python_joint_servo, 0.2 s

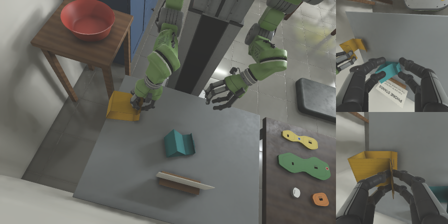R joints -6 -29 70 74 44 -144 -44, 452 -215 113, 10 -20 -97, -18 96 -22, 0, tips 18 -7 145, 18 5 145, -18 6 145, -18 -6 145. L joints -6 -45 48 118 67 -120 -29, 366 57 143, 31 -47 -82, -1 87 -50, 28, tips 19 22 147, 18 -22 147, -18 -22 147, -18 22 147. Torso joints 721. Base. Camera 789 -137 776, -45 5 -89, -23 96 17
right.servo_j([-0.099, -0.499, 1.221, 1.299, 0.762, -2.511, -0.762])
right.gripper.move(0.000)
right.move_thumb(0.018, -0.007, 0.145)
right.move_index(0.018, 0.005, 0.145)
right.move_middle(-0.018, 0.006, 0.145)
right.move_ring(-0.018, -0.006, 0.145)
left.servo_j([-0.107, -0.779, 0.842, 2.058, 1.167, -2.091, -0.503])
left.gripper.move(0.028)
left.move_thumb(0.019, 0.022, 0.147)
left.move_index(0.018, -0.022, 0.147)
left.move_middle(-0.018, -0.022, 0.147)
left.move_ring(-0.018, 0.022, 0.147)
torso.move(0.721)
base.move(0.000, 0.000, 0.000)

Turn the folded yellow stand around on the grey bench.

right.servo_j([-0.089, -0.500, 1.237, 1.288, 0.785, -2.523, -0.758])
right.move_thumb(0.018, 0.015, 0.132)
right.move_index(0.018, -0.024, 0.126)
right.move_middle(-0.018, -0.024, 0.126)
right.move_ring(-0.018, 0.024, 0.125)
left.gripper.move(0.029)
